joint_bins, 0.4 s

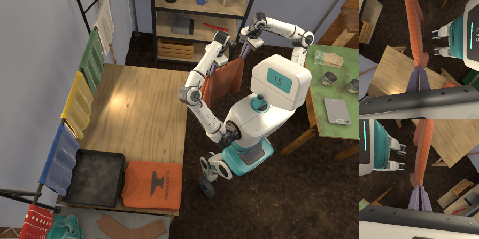R joints 142 32 -99 89 -47 108 -30, 378 -152 1242, 4 0 -100, 100 1 4, 5. L joints 140 22 -96 83 -46 106 -24, 377 86 1244, 3 -1 -100, -100 0 -3, 5. Torso joints 350. Base. Camera -195 743 2304, 35 -29 -89, -55 -83 6

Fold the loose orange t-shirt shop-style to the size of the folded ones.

128 128 128 128 128 128 128 8 128 128 128 128 128 128 128 8 128 128 128 180
